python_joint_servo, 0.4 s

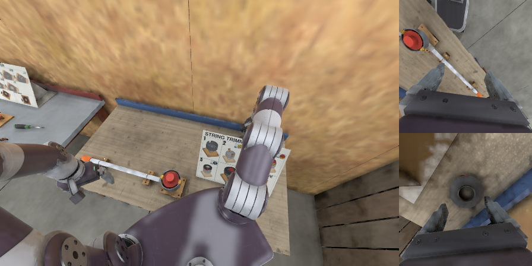R joints 47 62 11 74 0 34 31, 384 -540 100, -1 1 -100, 98 21 -1, 86. L joints 12 -1 18 128 0 35 -12, 319 241 323, 0 0 -100, 0 100 0, 94. Torso joints 873. Base. Camera 9 -32 889, 53 -24 -81, -41 -91 0
right.servo_j([0.826, 1.089, 0.184, 1.296, 0.001, 0.585, 0.535])
right.gripper.move(0.086)
left.servo_j([0.207, -0.013, 0.308, 2.226, 0.003, 0.618, -0.210])
left.gripper.move(0.094)
torso.move(0.873)
base.move(0.000, 0.000, 0.000)

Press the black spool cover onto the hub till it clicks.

right.servo_j([0.827, 1.128, 0.193, 1.273, 0.002, 0.551, 0.542])
left.servo_j([0.206, -0.013, 0.308, 2.227, 0.001, 0.618, -0.208])
